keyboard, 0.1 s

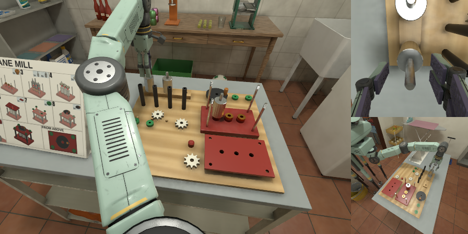R -121 355 651, 0 100 0, -13 0 -99, 60. Base. Head -10 45. Camera 494, 0 70 71, 100 0 0

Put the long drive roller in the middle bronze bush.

> f8
